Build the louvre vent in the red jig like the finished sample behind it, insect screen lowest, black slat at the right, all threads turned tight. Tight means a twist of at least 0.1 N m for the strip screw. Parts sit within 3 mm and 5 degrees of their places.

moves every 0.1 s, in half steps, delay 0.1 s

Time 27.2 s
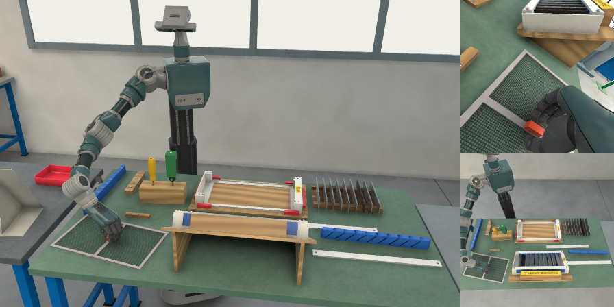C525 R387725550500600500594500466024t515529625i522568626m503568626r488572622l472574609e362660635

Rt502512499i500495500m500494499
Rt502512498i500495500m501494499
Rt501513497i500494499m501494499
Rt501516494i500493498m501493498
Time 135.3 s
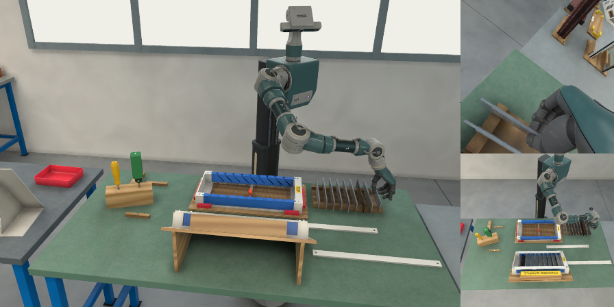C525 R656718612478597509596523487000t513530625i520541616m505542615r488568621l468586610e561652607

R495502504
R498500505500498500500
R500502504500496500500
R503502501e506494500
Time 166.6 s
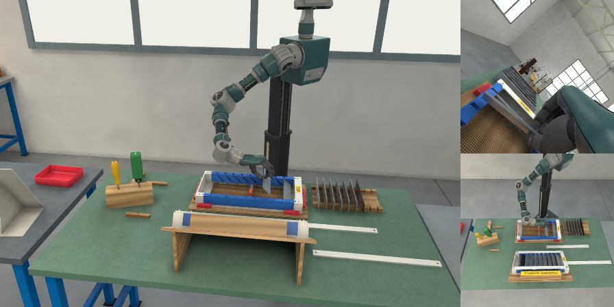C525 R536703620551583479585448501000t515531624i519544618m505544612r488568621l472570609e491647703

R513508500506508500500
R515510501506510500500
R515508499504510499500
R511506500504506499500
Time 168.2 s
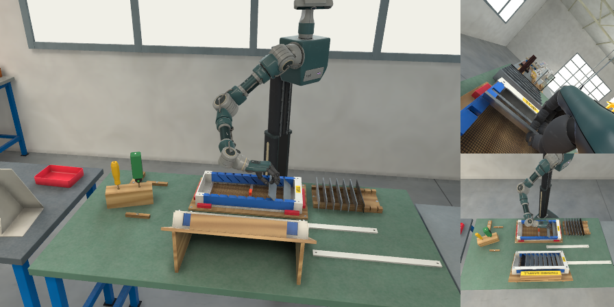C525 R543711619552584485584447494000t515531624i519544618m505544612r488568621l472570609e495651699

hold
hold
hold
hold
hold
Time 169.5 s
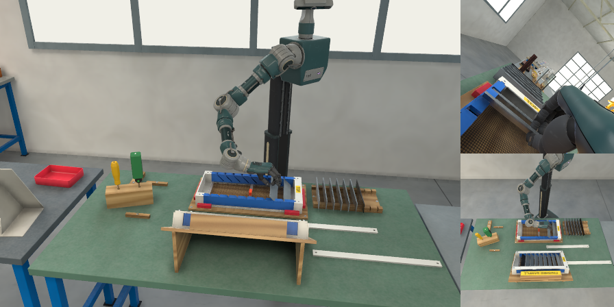C525 R545712619552584486585447494000t515531624i519544618m505544612r488568621l472570609e495651698

R523520500
R521518499
R517514500
R513510500
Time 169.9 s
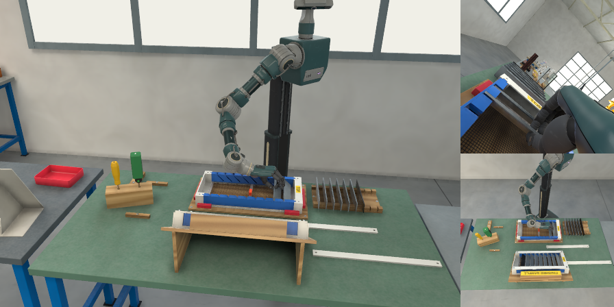C525 R549716619552584486585447493000t515531624i519544618m505544612r488568621l472570609e498654697

R509506501
hold
hold
Rt497491500i499507504m500506506
Rt496484499i498513506m500511508
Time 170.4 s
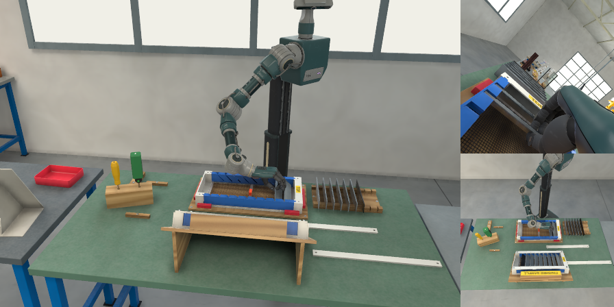C525 R549716619552584486585447493000t515531624i519544618m505544611r488568621l472570609e498654696

Rt497484498i498513505m500511507
Rt499490499i498513504m500512506
Rt500502500i501507502m500506504
Rt501506501i503503501m499502503
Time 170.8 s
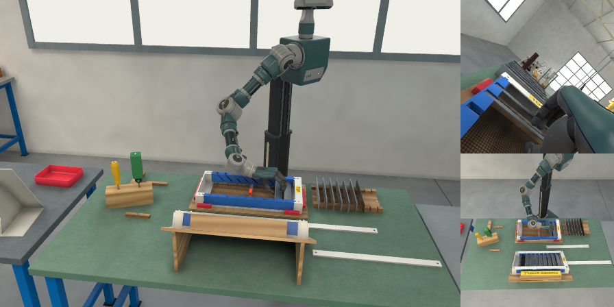C525 R550717619552584486585447494028t512516623i517559625m505558621r488568621l472570609e499654696

Rm499499502
R501498502i502499500m499500502
Rt500502501
Ri501499500
Rt500501500
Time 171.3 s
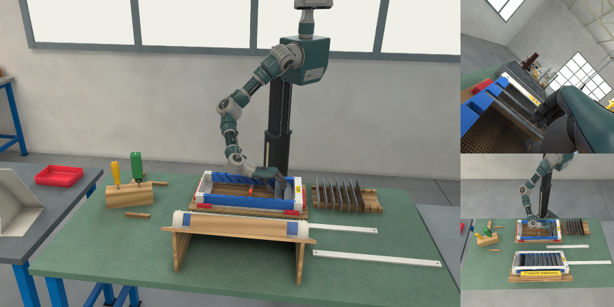C525 R550717619552584486585447494021t512523624i521559625m504560625r488568621l472570609e499654696

hold
R499496503
R491488504
R481476505e491492505
R475460507
R475450507
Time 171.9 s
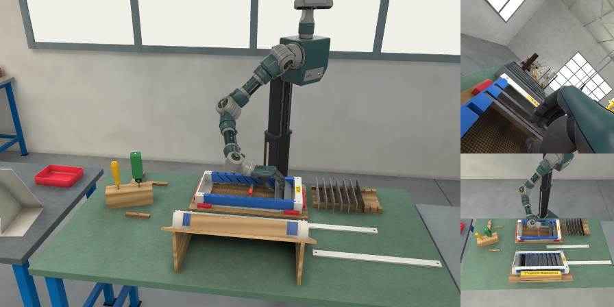C525 R547713619552584486585447494021t512523624i521559625m504560625r488568621l472570609e496652698

R483454506
R493466503
R500482500
hold
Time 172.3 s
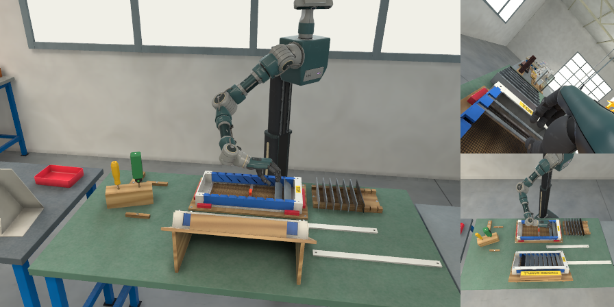C525 R543705620552584486585447494021t512523624i521559625m504560625r488568621l472570609e493648700

hold
hold
R501498504 B500499499
B501496491
B503491477
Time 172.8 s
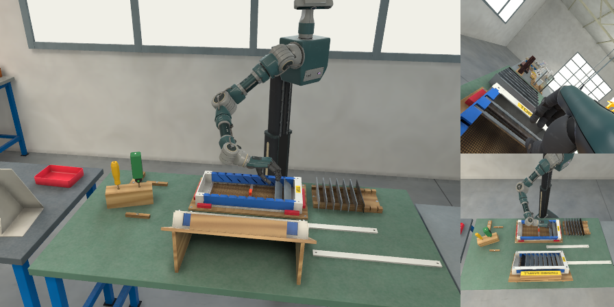C525 R543705620552584486585447493021t513523624i521559625m504560625r488568621l472570609e492648700

B506484459
B507478444
B508473433
B508471428
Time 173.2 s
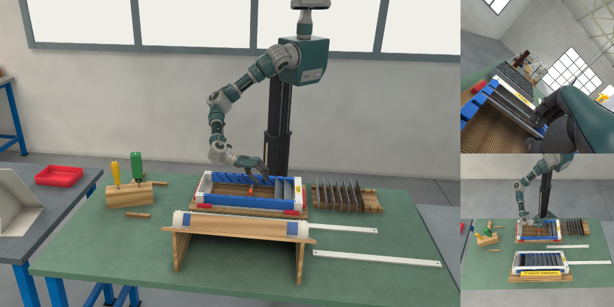C525 R523705620549584480583447483021t512523624i521559625m504560625r488568621l472570609e480648707

B508471427
B508473432
B507477441
B506482454
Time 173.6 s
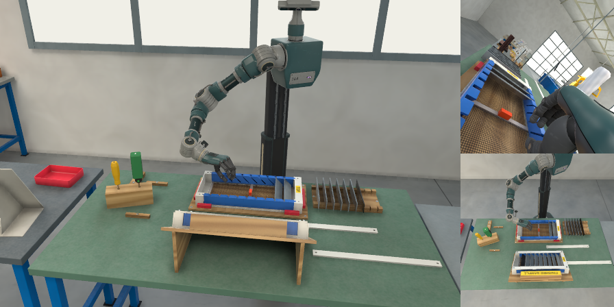C525 R490705625545584470578447467021t512523624i521559625m504560625r488568621l472570609e466648719

B504489469
B502495486
hold
hold
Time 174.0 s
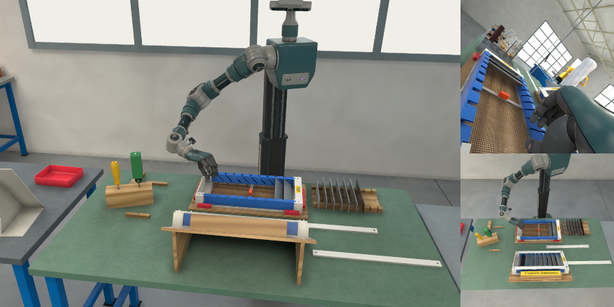C525 R478705629542584467575447461021t512523624i521559625m504560625r488568621l472570609e463648723

hold
hold
hold
R532498499501498504500
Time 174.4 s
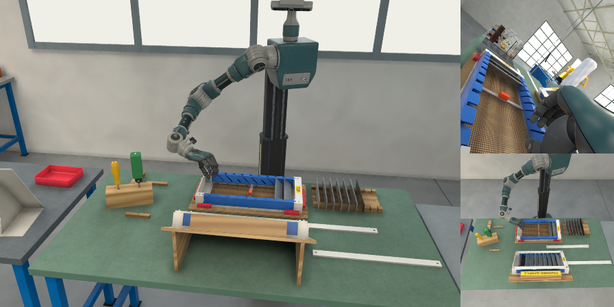C525 R478705629542584467575447461021t512523624i521559625m504560625r488568621l472570609e463648723

R566496494504496509500
R598492493506494515500
R612492492508494516500
R622492490508494516500
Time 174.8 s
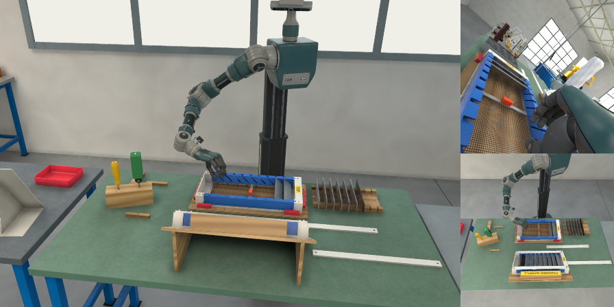C525 R492704628537588471580454462021t512523624i521559625m504560625r488568621l472570609e461645724

R622494489507494519500e481480467
R622494489507494519500e480476446
R624492488508494516500e478472425
R624492488508494516500e485474408
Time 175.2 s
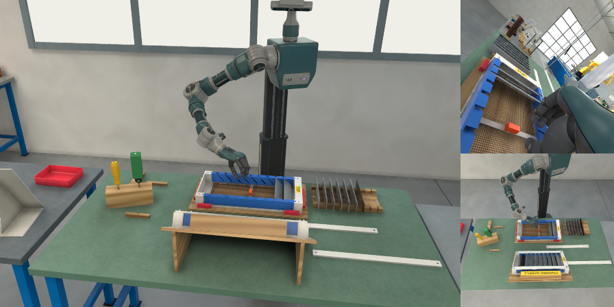C525 R516704625526594478587467463021t512523624i521559625m504560625r488568621l472570609e456640713

R622494489506494517500e500492404
R622492489506492517500e524526416
R624492488507494519500e552562429
R624492490507494519500e574582434
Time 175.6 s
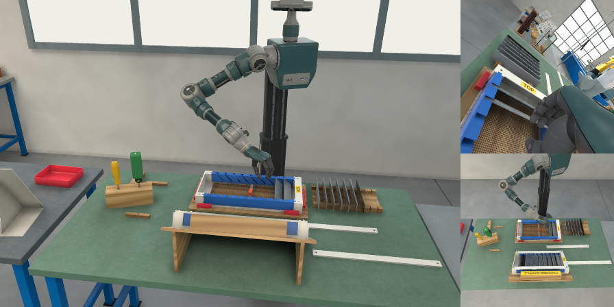C525 R540703623515598484592480466021t512523624i521559625m504560625r488568621l472570609e461644695

R624492488506494517500e586582434
R622492489506494517500
R621492487507494519500
R622494489509494518500
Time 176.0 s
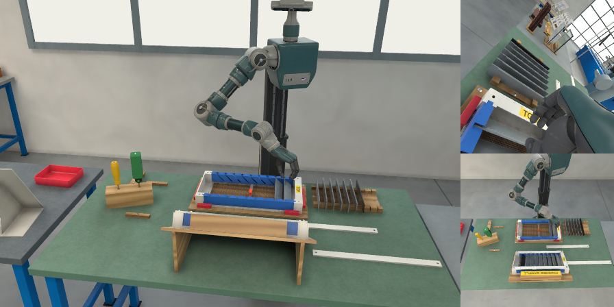C525 R565702621503599490595494469021t512523624i521559625m504560625r488568621l472570609e481660681

R622494490509494518500
R621494491506494517500e620520427
R621492491506492517500e621506429
R620494489506492517500e627496433
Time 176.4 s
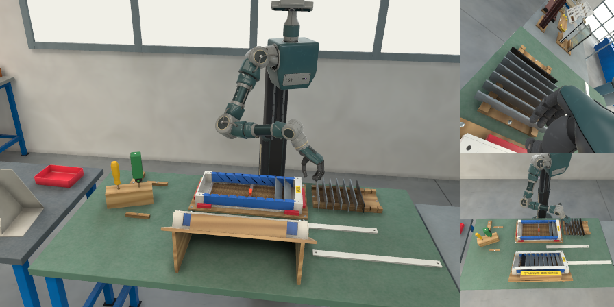C525 R590701618491599496596508474021t512523624i521559625m504560625r488568621l472570609e506666666

R622494490506494517500
R622494490506494517500
R622494490506494517500
R620494489506494517500
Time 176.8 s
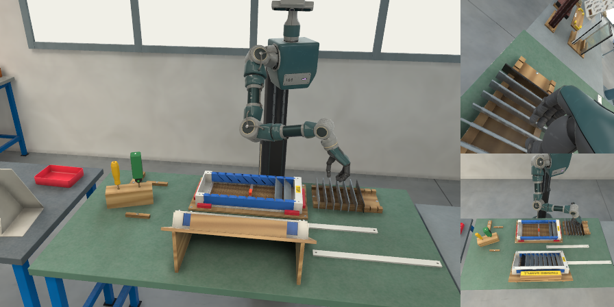C525 R614700616478598501595522480021t512523624i521559625m504560625r488568621l472570609e534662655

R614494491506494517500e629438462
R594496495505494513500e603434466
R566496494504496509500e571442473
R532498499e537468486
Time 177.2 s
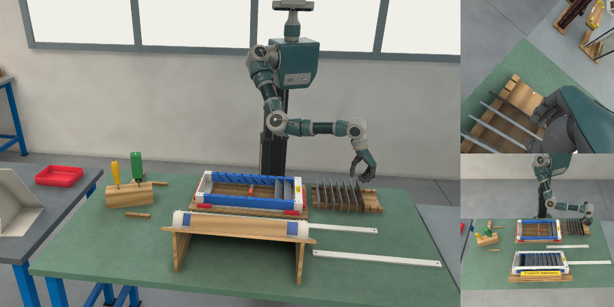C525 R635699614467594505593533485021t512523624i521559625m504560625r488568621l472570609e556649649

R509498501
hold
hold
hold
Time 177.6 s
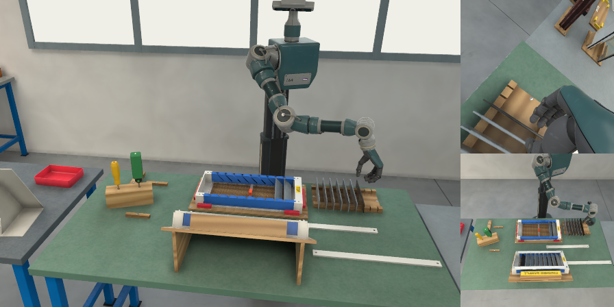C525 R637699614466594505593534485021t512523624i521559625m504560625r488568621l472570609e557648648

hold
hold
R500500504
hold
hold
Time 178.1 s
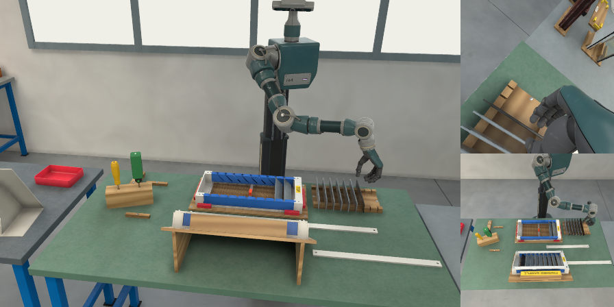C525 R637699614466594505593534485021t512523624i521559625m504560625r488568621l472570609e557648648

hold
R503518503e506494498
R507540502e507490495
R509560501e513488495
R511568500e518486497
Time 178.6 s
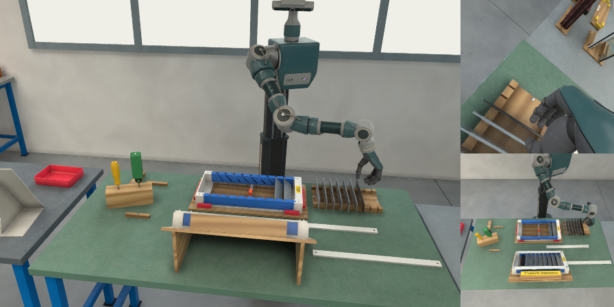C525 R638705614466594505593534485021t512523624i521559625m504560625r488568621l472570609e558647648

R507564502e519488499
R503550503e516492498
R501538502e513494501
R499530503e513498501
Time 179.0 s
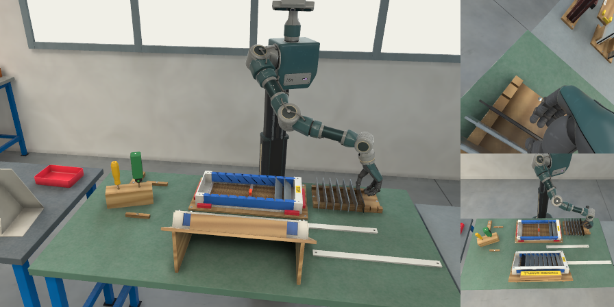C525 R640717614466594505593534485021t512523624i521559625m504560625r488568621l472570609e561645648

R499516503
hold
hold
hold
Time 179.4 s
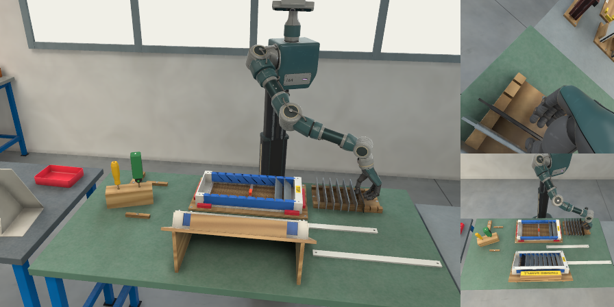C525 R639720614466594505593534485021t512523624i521559625m504560625r488568621l472570609e562645648

Rt501509500i500491498m501490497
R501500502t501511500i500487494m501488493
Ri500487494m501488493
Ri499492496m500492494
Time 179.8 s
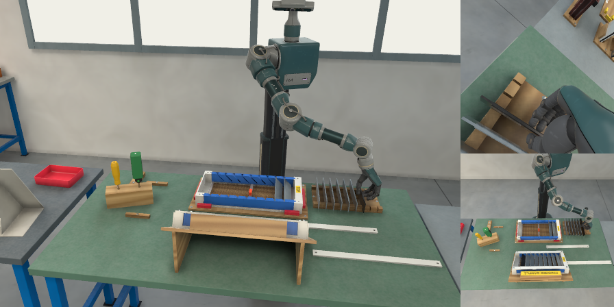C525 R639720614466594505593534485001t513532624i521547620m505548619r488568621l472570609e562645648

Rt500504500i499491494m500494494
Rt501507499i499490493m501493493
Rt502510499i499490493m502491492
Rt503515497i499489492m502490491
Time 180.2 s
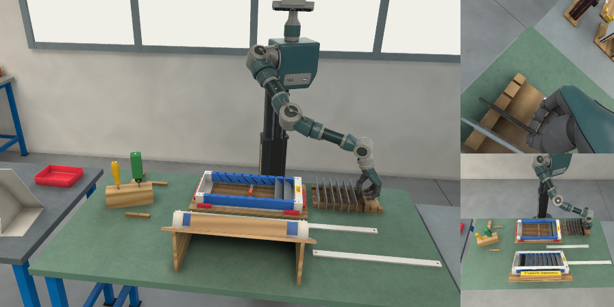C525 R640720614467594505593534485000t513529625i520542617m505544614r488568621l472570609e562645648

Rt504519496i499489492m501490491
Rt505524493m500490491
hold
hold
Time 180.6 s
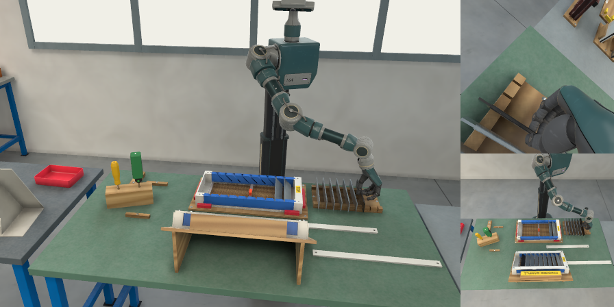C525 R640720614467594505593534485000t514529626i520541616m505542612r488568621l472570609e562645648

R497474503e494482483
R495448504t501506498i500497497m500499500e481464467
R484420504500500500500t502511496m500498499e460458455
R468412506501498497500t502514494i500497496e438474461
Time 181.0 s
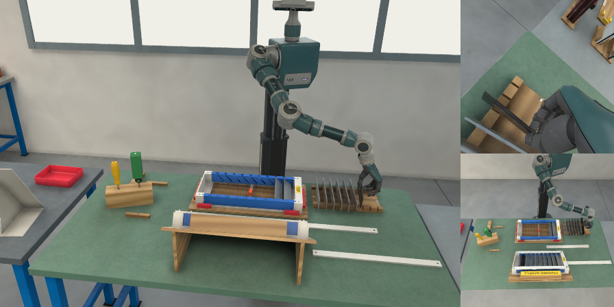C525 R639711614467594505593534485000t515529625i519542616m505542612r488568621l472570609e557640643

R435432509499498492500t502518493i501494495m500498499e402502473
R404464512495498487500t502521492i500492493m500497498e371530491
R384488516494498485500t502523493i499490492m501496498e353540508
R384494516496498482500e357530517
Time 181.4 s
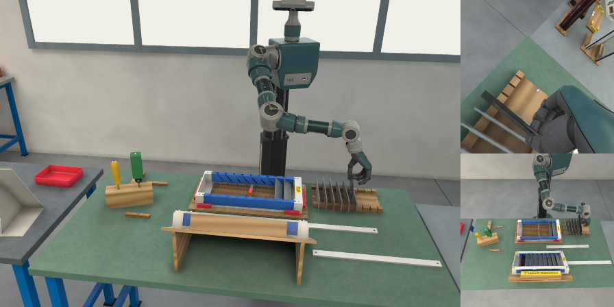C525 R622702616475597501596525486000t516530624i520542614m505542612r488568621l472570609e532644640

R386498515496498484500e361514522
R388498514496498484500e364502530
R388498514496498484500e367494539
R388496514496496482500e370486547
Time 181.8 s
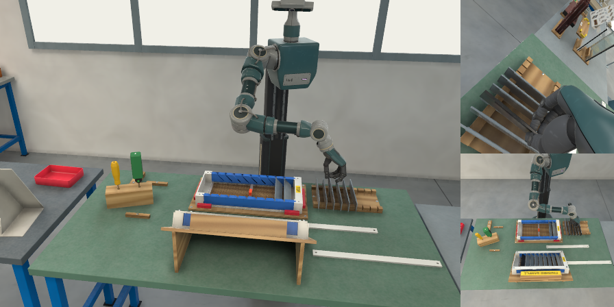C525 R599701618487599497598513487000t516531625i520542615m505543613r488568621l472570609e504645646

R387498517496496484500e377478553
R389498516496498484500e382470557
R389498516496498484500e389460563
R388500514494498483500e396450565
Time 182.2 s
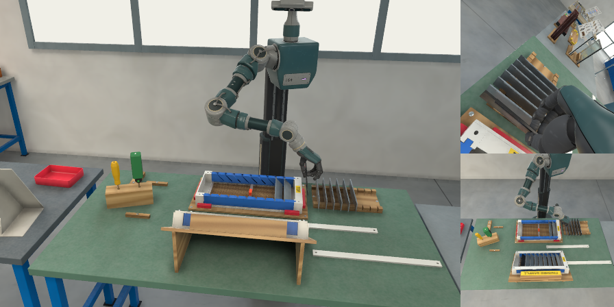C525 R576701620499600494599500488000t516531625i520542615m505543613r488568621l472570609e479639657

R388500514494498483500
R389500516496498484500
R390498515496496484500
R390500515496496484500
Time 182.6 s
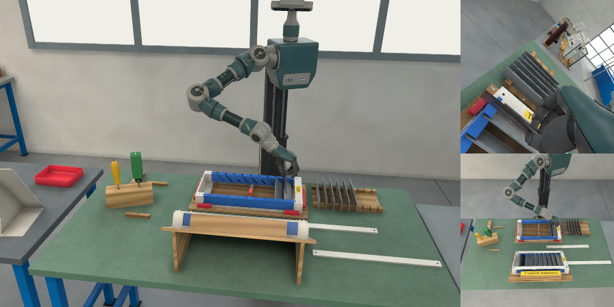C525 R553701623511599490599488491000t516531625i520542615m505543613r488568621l472570609e461627671

R388500514496498482500
R388500514496498482500
R388500514494498483500
R390500515494496483500
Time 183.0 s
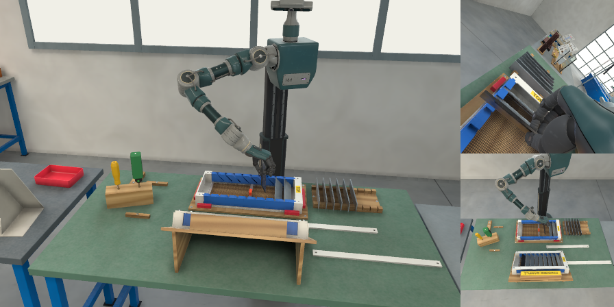C525 R529701625523596487597476492000t516531625i520542615m505543613r488568621l472570609e452616683

R390500514496496482500
R392498513496498482500
R392500513494498483500
R390502514494498483500
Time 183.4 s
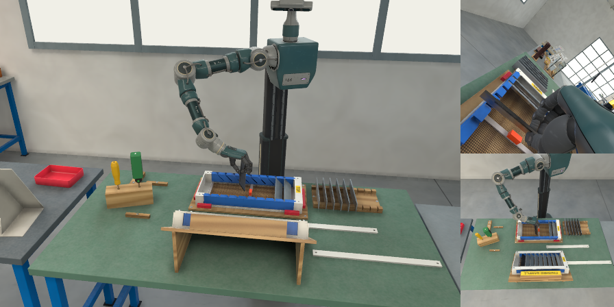C525 R507701627535592484593464495000t516531625i520542615m505543613r488568621l472570609e449607687

R387506512494498483500
R390510514494498483500
R392512515494496483500
R398512513496496484500
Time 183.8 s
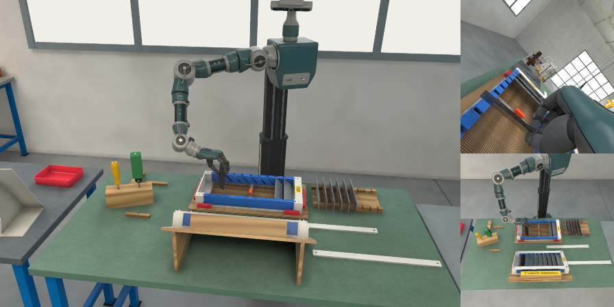C525 R484702629546586480588453499000t516531625i520542615m505543613r488568621l472570609e449611688

R419512511498498488500
R446510510499498492500
R474504505
hold
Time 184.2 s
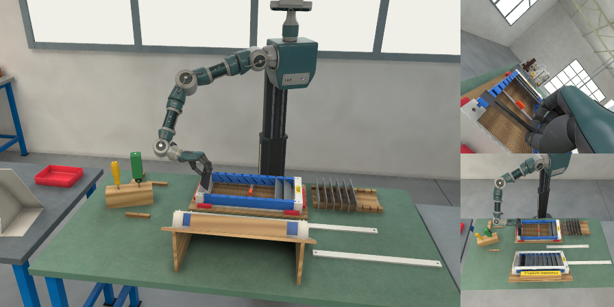C525 R470704631552582479584447501000t516530625i520542615m505543613r488568621l472570609e451620688

hold
hold
hold
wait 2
R503496503
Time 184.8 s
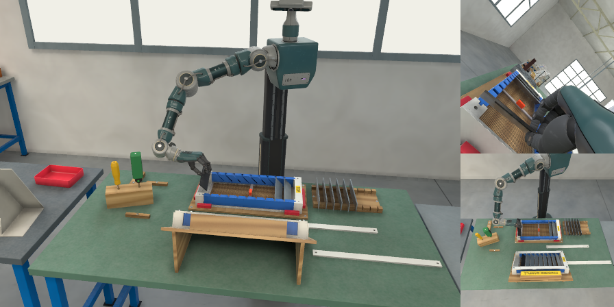C525 R471704631552583479585447501000t516530625i520542615m505543613r488568621l472570609e451621688

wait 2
R503498503
hold
R507500502498506501500
R512504498496516501500
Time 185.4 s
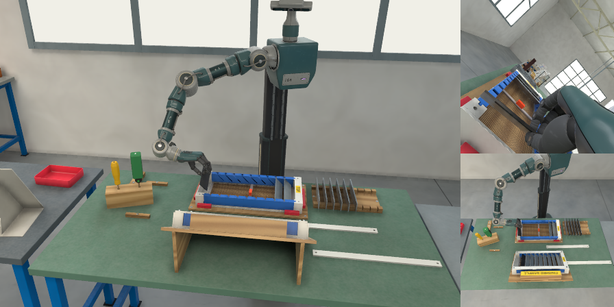C525 R471704631552583479585447501000t516530625i520542615m505543613r488568621l472570609e451620688

R516504496497522503500
R516504496497522503500
R514504497498516501500
R511506500
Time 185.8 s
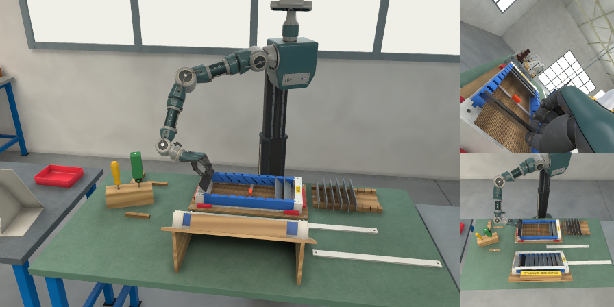C525 R473705629547583471585448490000t516531625i520542615m505543613r488568621l472570609e450616690

R509506501
R508508504
R508506504
R510504505
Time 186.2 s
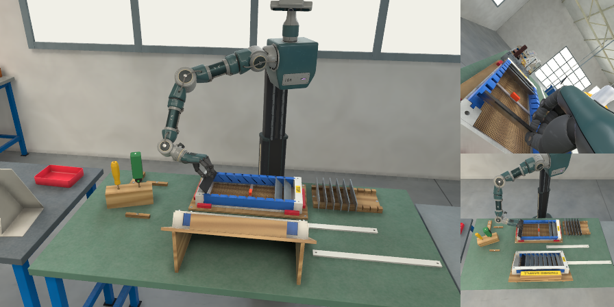C525 R475707629547583470585448488000t516531625i520542615m505543613r488568621l472570609e450617690

R510504505503498501500
R510504505504496500500
R509504501504494500500
R508506499504494500500
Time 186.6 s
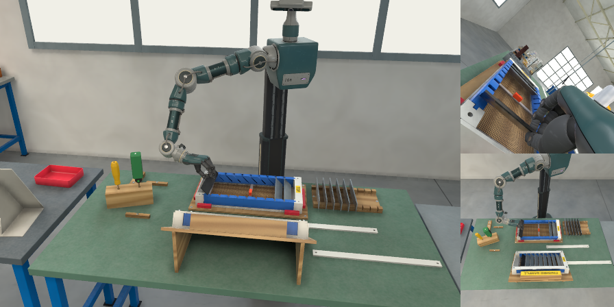C525 R476708629547584472585448489000t516530625i520542615m505543613r488568621l472570609e450619690

R510508498504496499500
R514510497502498499500i499492493m500498498
R513510500502498499500i499490492m500497497
Rm500496496
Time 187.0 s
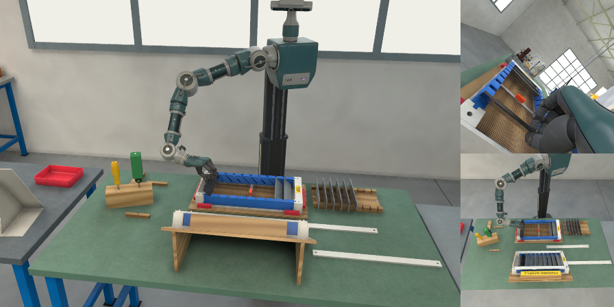C525 R478711628548584475585448490000t516531625i520543614m505543613r488568621l472570609e452622689

Ri500490492m500494495
Rm500493494
Rm501491493
R507502502
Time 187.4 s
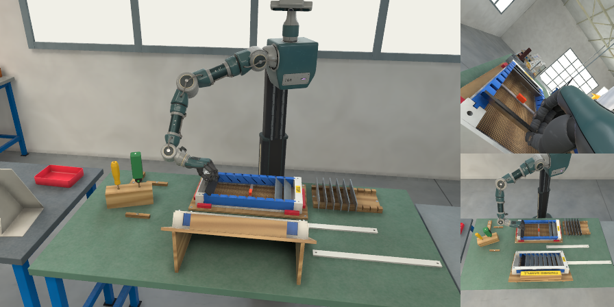C525 R479711628549584476585448490000t516531624i520543614m505543612r488568621l472570609e452623689

R515510501
R522518500
R523518498
R521516499
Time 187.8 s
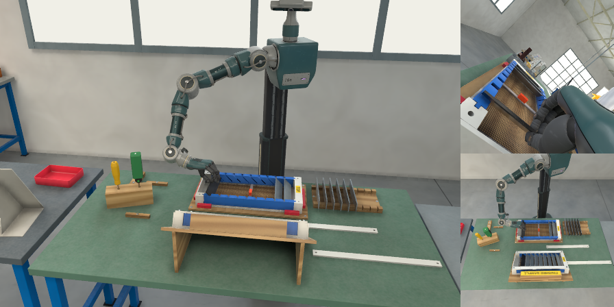C525 R481714628549584476585448490000t516531625i520542614m505543612r488568621l472570609e453625689

R517512500i499490493m500498500
R511508502i499490492m500497500
Rm500496499
Ri498490492m500494497
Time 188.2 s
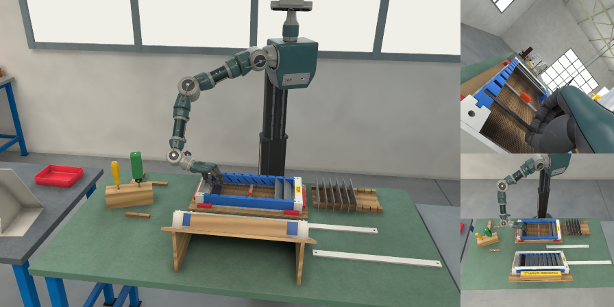C525 R484716627549584476585448490000t517531625i520543614m505543614r488568621l472570609e454627689

Rm500493495
Rm500492493
Rt496488499i502511506m500511507
Rt496484499i501512507
Rt497483498m500512507
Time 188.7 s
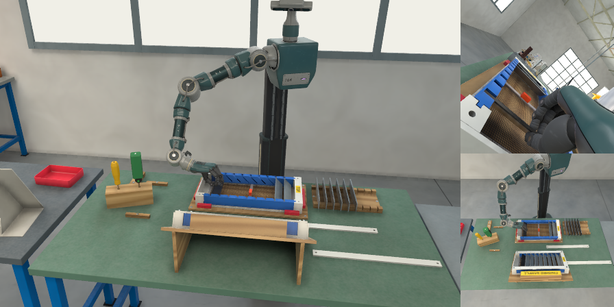C525 R484717627549584476585448490004t515528624i521546616m505547617r488568621l472570609e454627689

Rt499491499i499510504m500512506
Rt500502501i499504503m500507505
Rt500507501i499500501m499504503
Rt500507501i500498501m499500501
